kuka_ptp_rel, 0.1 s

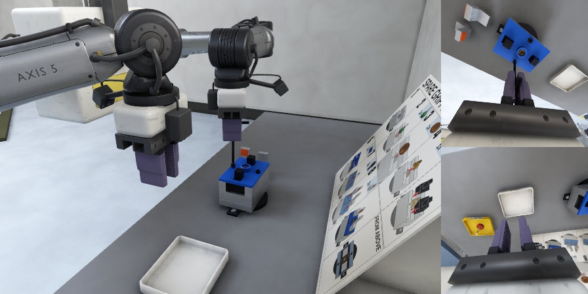R joints 90 67 -78 111 94 -101 44, 464 -367 185, 0 0 -100, -1 100 0, 19. L joints 94 0 -89 85 94 -92 -74, 473 -117 152, 0 0 -100, 36 -93 0, 5. Torso joints 280. Base. Camera 701 -684 390, -38 83 -40, 91 41 -2

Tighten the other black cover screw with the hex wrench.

R: PTP_REL {A1 -0.25, A2 0.04, A3 -0.12, A4 0.04, A5 -0.23, A6 0.30, A7 -0.04}
L: PTP_REL {A1 -0.13, A2 -0.07, A3 -0.32, A4 -0.19, A5 -0.11, A6 0.20, A7 11.65}
L: GRIP(0.0)
SET_torso({t1 2.7})
